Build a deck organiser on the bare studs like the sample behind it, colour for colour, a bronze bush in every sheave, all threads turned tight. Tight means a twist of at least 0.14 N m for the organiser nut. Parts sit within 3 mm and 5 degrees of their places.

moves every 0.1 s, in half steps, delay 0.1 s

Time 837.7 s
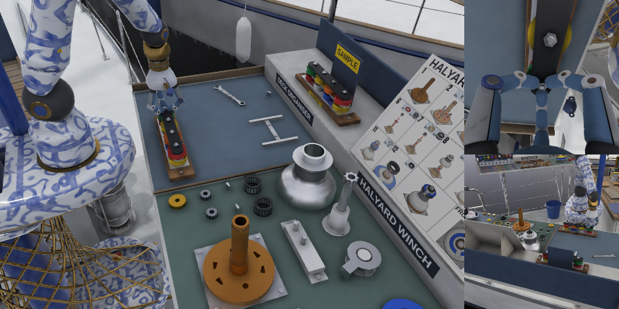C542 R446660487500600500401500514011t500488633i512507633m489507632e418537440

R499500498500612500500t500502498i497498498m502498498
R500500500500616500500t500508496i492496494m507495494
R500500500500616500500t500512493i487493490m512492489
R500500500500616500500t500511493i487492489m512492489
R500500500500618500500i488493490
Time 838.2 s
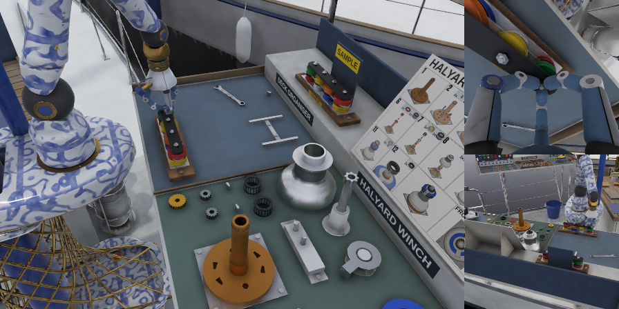C542 R446660486500600500462500592008t500488632i511506632m490506632e415536443

R500498500500618500500
R500498500500616500500i489493491
R500498500500616500500
R500498500500616500500
R500498500500618500500
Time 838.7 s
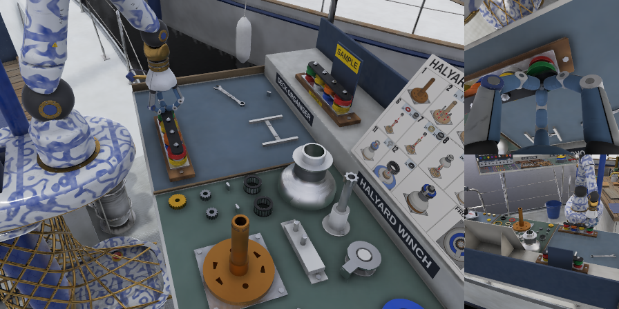C542 R446661486500600499564500577008t500489632i510506631m490506631e412535446

R500498500500616500500
R500498500502616499500
R500498500502616499500
R500498500500618500500
R501498502500618500500
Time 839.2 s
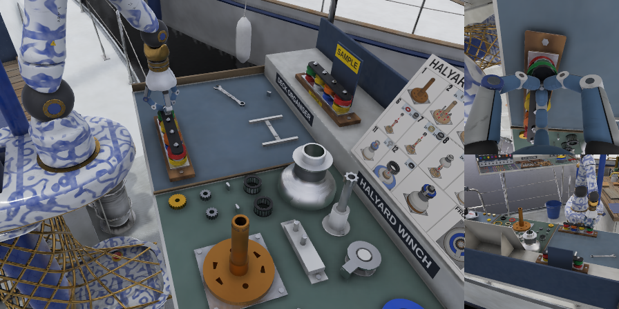C542 R446661486500600500598500480008t500489632i510506631m490506631e410535448

R500498500500616500500
R500498500500616500500
R500498500500618500500
R500498500500616500500
R500498500500616500500
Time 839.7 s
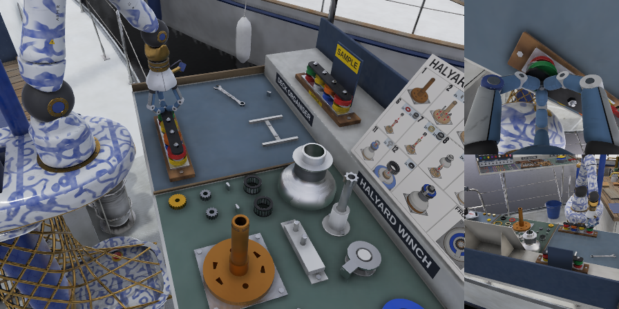C542 R446661486500600500527500404008t500489632i510506631m490506631e408535450

R500498500500616500500
R500498500500610500500
R500498500500570500500
hold
hold
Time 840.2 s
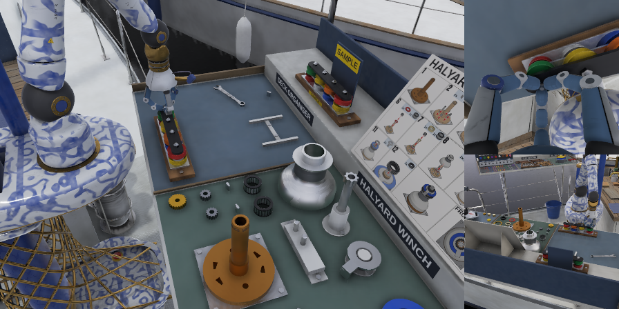C542 R446661487499600500446500416008t500489632i510506631m490506631e407535452

hold
Ri489492492
hold
R500496500
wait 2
R500496500498494501500t500505497i494496496m506496495
R500496500498488501500t500499500i499500500m501500500
R500496500500480500500i501500500m499500500
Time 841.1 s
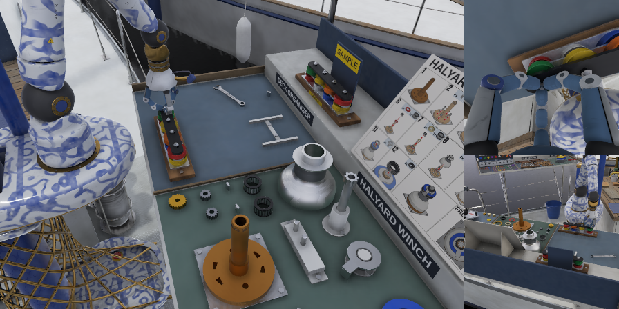C542 R446661486499600500448500415008t500489632i511506632m490506632e407535452

R500498500500468500500t500498500i502500500m499501500
R500500500500436500500t500498499i502500499m499501499
R500500500500404500500t500497499i502501499m498502499
R501500497500388500500t500497500i503501499m497502499
R500500500500384500500
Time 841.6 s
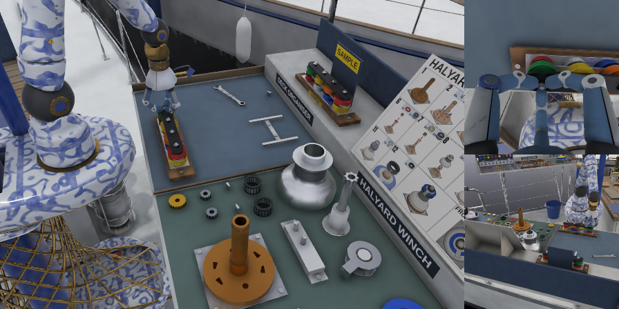C542 R446660487500600499493499400014t500485632i513508632m487507632e407535451

R500500500500384500500i501501500m499501500
R500500500500384500500t500499501i501501501m499500501
R500500500500384500500
R500500500501384502500m499500501
R500498500501384502500t500499500
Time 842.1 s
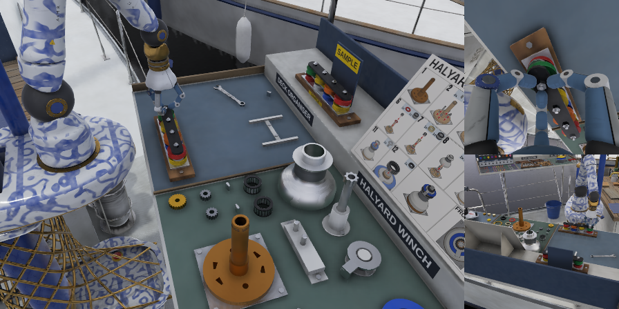C542 R446660486500600499585499447019t500483633i515509632m485509632e409535449

R500498500500384500500
R500500500500384500500
R500500500500384500500e512502488
R500500500500384500500
R499500498500384500500
